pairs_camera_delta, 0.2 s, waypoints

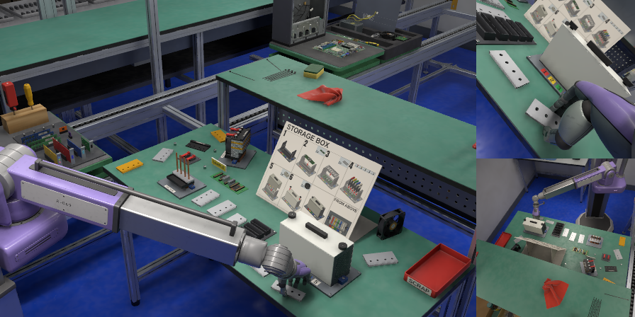R 152 383 1585, 0 85 52, 56 -44 70, 29, tips 16 21 122, 21 64 123, 4 66 122, -13 92 121, -27 89 104. Base. Camera 1165, 0 -86 -52

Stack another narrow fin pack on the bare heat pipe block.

position x=+0 y=-12 z=-7 rotation rx=+0.2 ry=+0.1 rz=-0.1 grip=-15 thumb thumb_x=+1 thumb_y=+4 thumb_z=-1 index index_x=+0 index_y=-4 index_z=-1 middle middle_x=+0 middle_y=+0 middle_z=+0 ring ring_x=+0 ring_y=+0 ring_z=+0 little little_x=-1 little_y=+3 little_z=-1 | base forward=+0 left=+0 turn_left=+0.0
